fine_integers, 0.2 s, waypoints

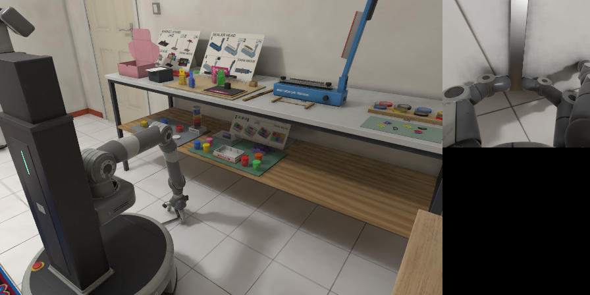R 589 113 8, 2 4 -100, 43 90 5, 14, tips 0 -21 158, 30 107 170, 0 17 160, -30 107 170. Base. Camera -482 -962 1211, 74 52 -43, 57 -82 -2
58917,11269,764,6870,30517,763,1429,0,-2102,15755,3034,10750,16974,0,1658,15953,-3034,10657,17028,0,0,0

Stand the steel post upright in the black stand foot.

58816,11239,850,6897,30546,670,0,0,-1875,15648,3034,10760,16980,0,1232,15813,-3034,10757,17028,-14,0,-1
